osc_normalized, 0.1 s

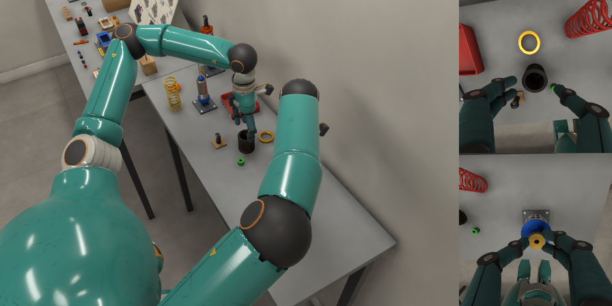R 514 61 141, 0 0 -100, 18 -98 0, 18, tips 0 -18 145, 12 18 147, -12 17 146. L 494 304 86, 0 0 -100, -4 -100 0, 59, tips 0 39 145, 12 -38 147, -12 -38 147. Base. Camera 240 -401 826, 18 64 -75, 94 -34 -7

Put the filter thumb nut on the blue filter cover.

[-0.006, 0.001, 0.000, -0.001, 0.000, -0.095, 0.95, 0.000, 0.000, 0.000, 0.000, 0.000, 0.000, 0.000, 0.000, 0.000, 0.000, 0.000, 0.000, 0.000, 0.000, 0.000, 0.04, 0.000, 0.000, 0.000, 0.000, 0.000, 0.000, 0.000, 0.000, 0.000, 0.000, 0.000, 0.000]
